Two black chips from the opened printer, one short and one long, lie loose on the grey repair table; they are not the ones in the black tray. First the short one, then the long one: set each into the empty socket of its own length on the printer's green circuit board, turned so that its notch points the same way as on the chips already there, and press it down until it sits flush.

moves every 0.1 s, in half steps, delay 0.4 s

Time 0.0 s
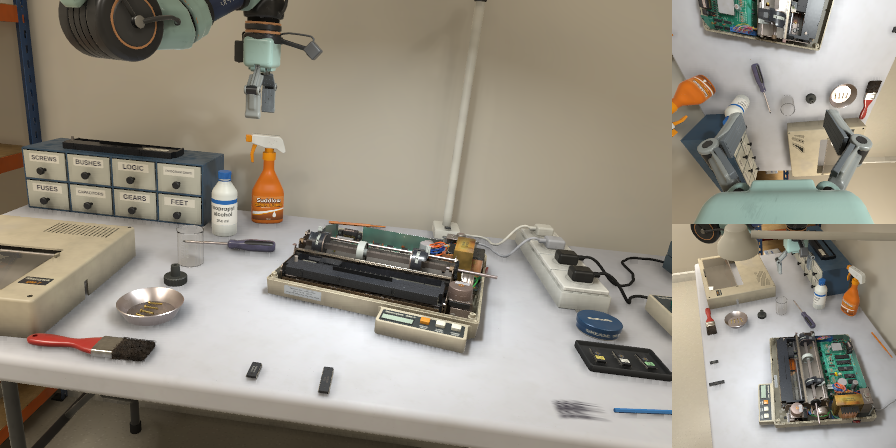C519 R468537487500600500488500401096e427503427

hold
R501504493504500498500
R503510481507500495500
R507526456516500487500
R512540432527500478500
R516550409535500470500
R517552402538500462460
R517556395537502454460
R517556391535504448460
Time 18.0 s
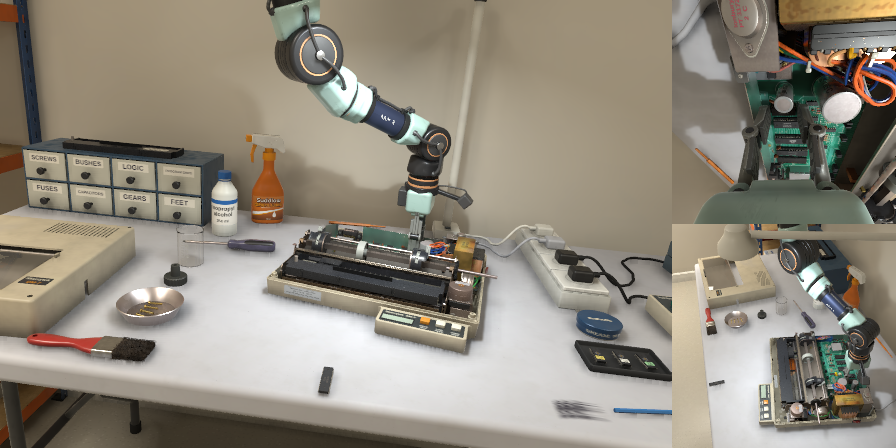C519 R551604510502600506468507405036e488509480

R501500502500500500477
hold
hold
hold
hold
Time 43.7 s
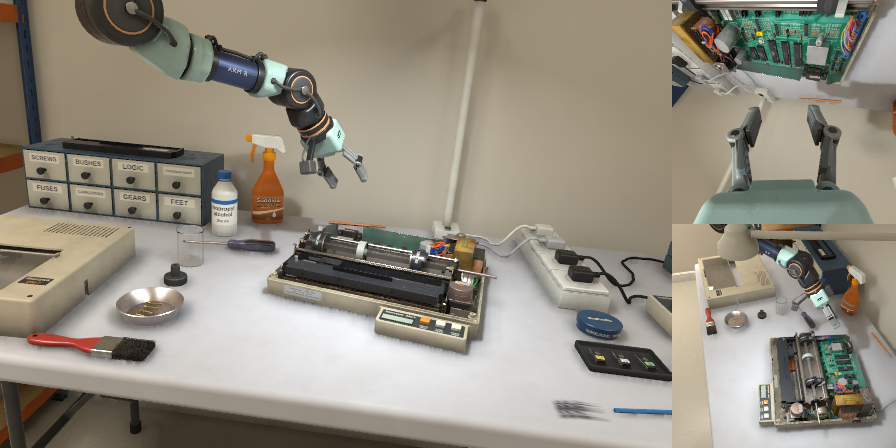C519 R510568508551577539416536540060e423499441

hold
hold
hold
hold
hold
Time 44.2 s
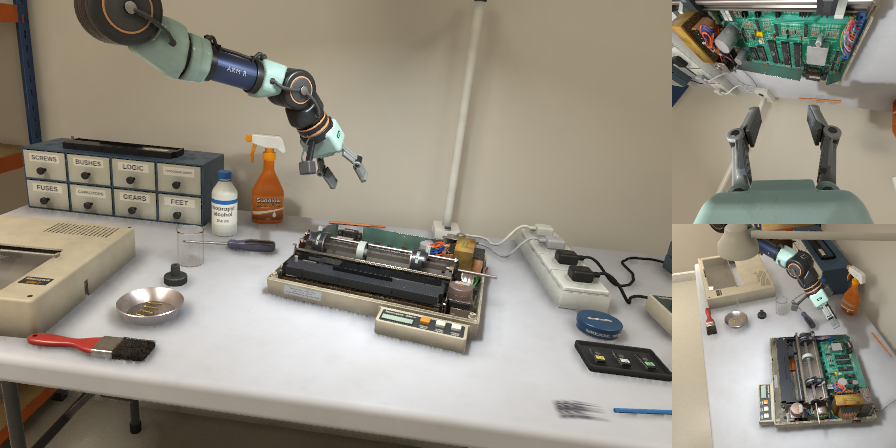C519 R510568508551576539416536540060e423499441

hold
hold
hold
hold
hold
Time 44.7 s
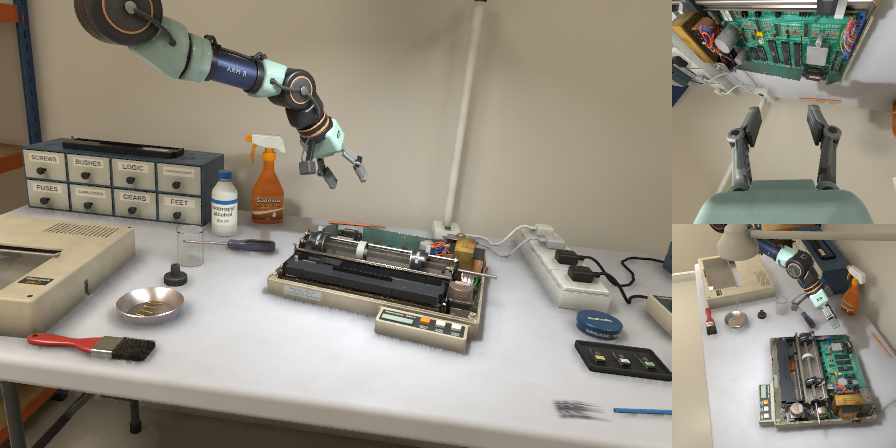C519 R510568508551576539416536540060e423499441

done
